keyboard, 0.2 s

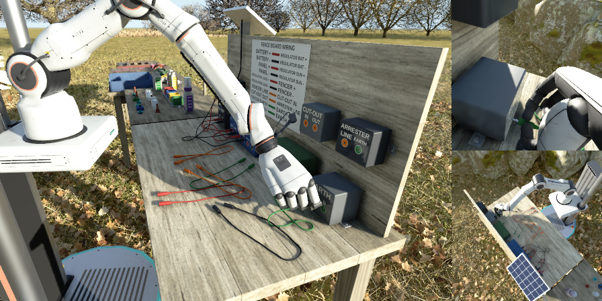R 229 465 646, 37 91 16, 32 3 -95, 0, tips 23 52 154, 28 77 157, 9 64 89, -15 61 79, -32 59 72. Base. Camera 495, 0 42 91, 100 0 0

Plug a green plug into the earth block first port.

> thumb 0 5 -3 index 1 -4 -4
